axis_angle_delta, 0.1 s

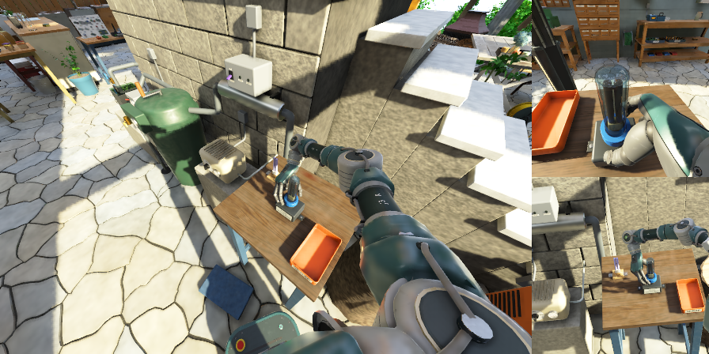R 492 -259 84, -58 -6 -81, -12 99 1, 73, tips 15 3 125, 24 91 126, 6 91 126, -10 40 66, -22 39 59. Base. Camera 129 -29 688, 62 -21 -75, -32 -95 0

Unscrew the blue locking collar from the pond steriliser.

position: -0.1 -0.1 0.1; rotation: 0.01 0.00 -1.00 20.4; gripper: 7.3; thumb: 0.0 -0.1 0.0; middle: 0.0 0.0 0.0; ring: 0.0 0.0 0.0; little: 0.0 0.0 0.0
base: 0.0 0.0 0.0
